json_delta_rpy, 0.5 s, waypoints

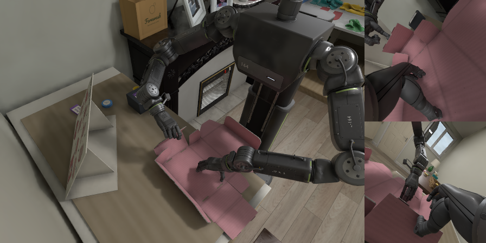R 463 -103 141, 2 35 -93, 8 93 36, 25, tips 15 14 91, 13 66 91, 5 37 62, -8 34 56, -18 33 50. L 416 65 22, 18 2 -98, -21 98 -2, 81, tips 13 10 102, 17 -86 105, 4 -88 105, -10 -90 103, -24 -88 86. Base. Camera 824 305 824, -48 -49 -73, -73 69 2

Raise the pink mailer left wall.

{"right": {"position": {"x": -3.1, "y": -33.2, "z": 14.2}, "rotation": {"roll": -3.5, "pitch": 0.1, "yaw": 0.0}, "grip": 0.30, "thumb": {"thumb_x": -0.7, "thumb_y": 0.4, "thumb_z": 0.1}, "index": {"index_x": -0.7, "index_y": 0.3, "index_z": 0.0}, "middle": {"middle_x": 0.0, "middle_y": -0.2, "middle_z": 0.1}, "ring": {"ring_x": 0.1, "ring_y": -0.5, "ring_z": -0.5}, "little": {"little_x": 0.3, "little_y": -0.1, "little_z": 0.5}}, "left": {"position": {"x": -1.0, "y": 2.2, "z": -7.5}, "rotation": {"roll": 0.4, "pitch": 0.6, "yaw": -0.2}, "grip": 0.85, "thumb": {"thumb_x": 2.6, "thumb_y": -3.1, "thumb_z": 0.8}, "index": {"index_x": 0.0, "index_y": 9.6, "index_z": 2.6}, "middle": {"middle_x": -0.7, "middle_y": -1.5, "middle_z": 0.0}, "ring": {"ring_x": 0.1, "ring_y": 0.0, "ring_z": 0.0}, "little": {"little_x": 0.1, "little_y": -0.2, "little_z": 0.1}}, "base": {"forward": 0.0, "left": 0.4, "turn_left": 0.0}}
